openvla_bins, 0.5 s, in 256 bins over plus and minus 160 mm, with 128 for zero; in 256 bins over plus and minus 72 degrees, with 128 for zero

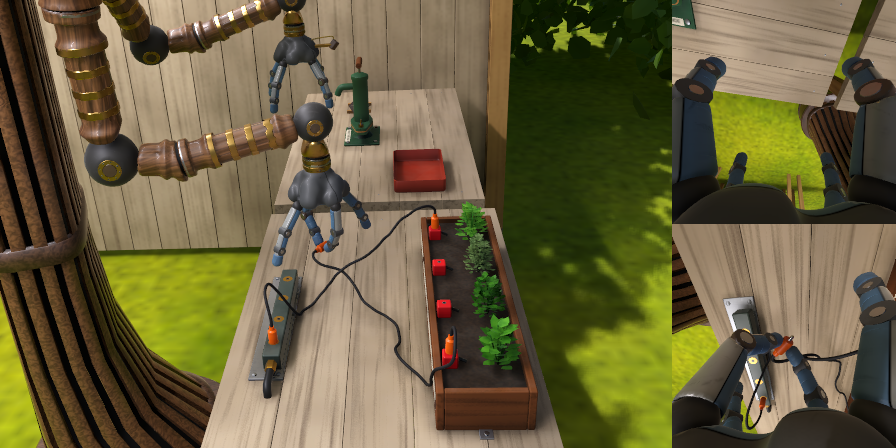R -28 40 1683, 7 89 46, 60 33 -73, 12, tips 0 -16 179, 122 0 174, 1 16 179, -122 0 174. L -105 -369 2192, 6 89 46, 78 24 -58, 195, tips 0 110 179, 110 0 179, 0 -110 179, -110 0 179. Base. Camera 1731, -6 -89 -46

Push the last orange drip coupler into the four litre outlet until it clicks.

94 166 103 132 183 156 0 128 128 128 127 128 129 127 127 128 128 128 128 128 128 128 128 128 128 255 128 128 128 128 128 128 128 128 128 128 128 128 128 128 128
